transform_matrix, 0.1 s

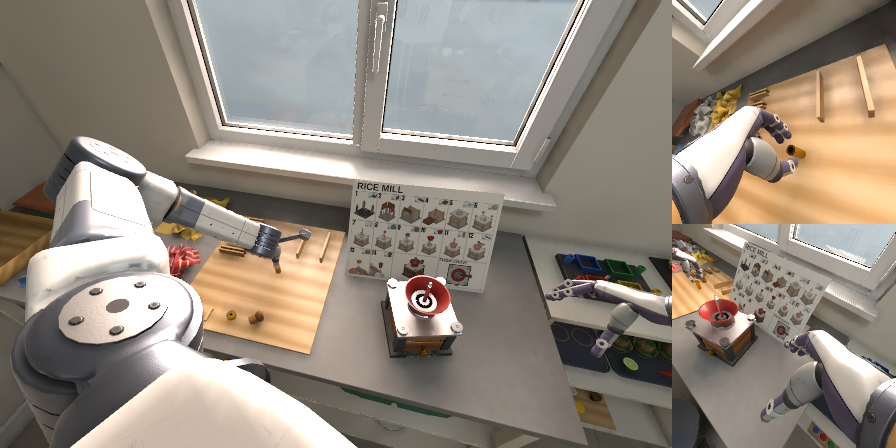R 632 -102 223, -34 26 -90, 61 79 0, 96, tips 15 -12 123, 21 106 124, 4 106 125, -13 107 122, -28 104 102. L 398 570 67, 0 0 -100, -51 -86 0, 31, tips 15 -24 124, 24 -70 126, 7 -70 125, -10 -40 66, -21 -39 59. Base. Camera 110 56 754, 53 49 -69, 68 -74 0
right matrix: -0.713 0.611 -0.344 0.632 0.551 0.792 0.264 -0.102 0.434 -0.002 -0.901 0.223; gripper: 0.096; thumb: 0.015 -0.012 0.123; index: 0.021 0.106 0.124; middle: 0.004 0.106 0.125; ring: -0.013 0.107 0.122; little: -0.028 0.104 0.102
left matrix: 0.859 -0.512 -0.003 0.398 -0.512 -0.859 -0.003 0.570 -0.001 0.004 -1.000 0.067; gripper: 0.031; thumb: 0.015 -0.024 0.124; index: 0.024 -0.070 0.126; middle: 0.007 -0.070 0.125; ring: -0.010 -0.040 0.066; little: -0.021 -0.039 0.059
base: 0.000 0.000 0.000

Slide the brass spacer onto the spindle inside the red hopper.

right matrix: -0.713 0.611 -0.345 0.632 0.551 0.792 0.264 -0.102 0.434 -0.002 -0.901 0.223
left matrix: 0.859 -0.511 -0.003 0.398 -0.511 -0.859 -0.003 0.570 -0.001 0.004 -1.000 0.049; middle: 0.007 -0.071 0.125
